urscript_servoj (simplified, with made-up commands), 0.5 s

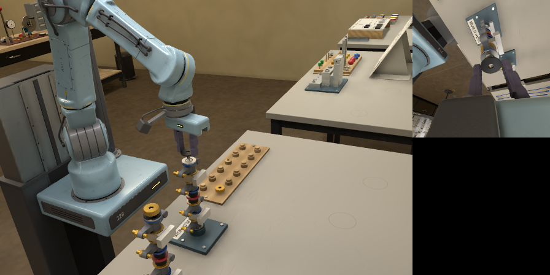R joints 35 8 33 118 -23 66 -97, 433 -36 259, 0 0 -100, 98 -18 0, 33. Torso joints 542. Base. Camera 911 -698 666, -47 77 -43, 87 49 -9
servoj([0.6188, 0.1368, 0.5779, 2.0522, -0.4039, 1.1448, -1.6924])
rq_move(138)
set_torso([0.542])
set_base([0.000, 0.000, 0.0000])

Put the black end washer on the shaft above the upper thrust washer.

servoj([0.6114, 0.1500, 0.5762, 2.0728, -0.4020, 1.1066, -1.6670])
rq_move(172)
